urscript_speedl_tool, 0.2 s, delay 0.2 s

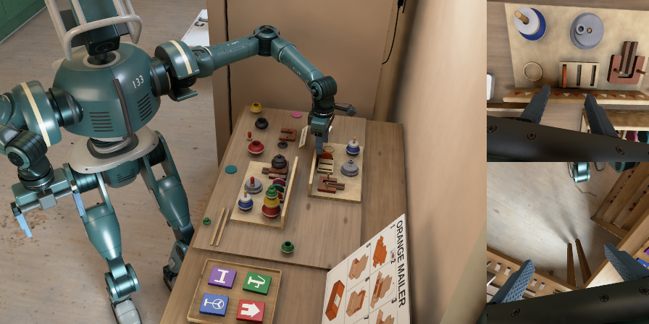R -449 827 775, 0 100 0, 85 0 53, 110. L 234 990 1242, 5 100 -3, -39 -1 -92, 55. Base. Camera 1088, -1 65 76, 100 2 0

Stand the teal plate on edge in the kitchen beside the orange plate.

speedl(in_tool([0.000, 0.000, 0.000, 0.00, 0.00, 0.00]), a=5) # right
rq_move(0) # right
speedl(in_tool([-0.097, 0.102, -0.032, -0.23, 0.38, 1.22]), a=5) # left
rq_move(126) # left
set_base([0.000, 0.000, 0.00])
